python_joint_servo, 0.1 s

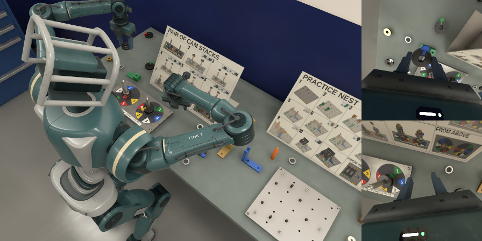R joints 111 41 -105 130 -94 71 65, 380 -95 119, 27 14 -95, 42 -91 -2, 47. L joints 124 56 -118 97 108 -89 47, 467 316 175, 1 1 -100, 18 -98 -1, 49. Torso joints 329. Base. Camera -177 -596 1038, 44 39 -81, 66 -75 0
right.servo_j([1.940, 0.718, -1.831, 2.265, -1.640, 1.231, 1.129])
right.gripper.move(0.047)
left.servo_j([2.168, 0.973, -2.063, 1.686, 1.885, -1.552, 0.813])
left.gripper.move(0.049)
torso.move(0.329)
base.move(0.000, 0.000, 0.000)

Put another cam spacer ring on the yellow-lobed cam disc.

right.servo_j([1.852, 0.972, -1.903, 2.293, -1.775, 1.069, 0.717])
left.servo_j([2.240, 0.995, -2.069, 1.915, 1.925, -1.536, 1.226])
left.gripper.move(0.039)
